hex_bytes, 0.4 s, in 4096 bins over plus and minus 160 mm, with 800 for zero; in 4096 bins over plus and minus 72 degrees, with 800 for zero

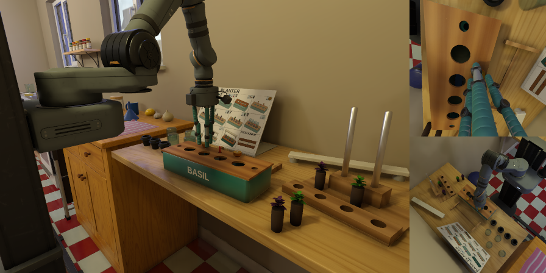R -3 263 836, 0 100 0, -21 0 98, 33. Base. Camera 370, -1 28 96, 100 2 0

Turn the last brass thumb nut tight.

7FA8058007FB803663DC6800800800
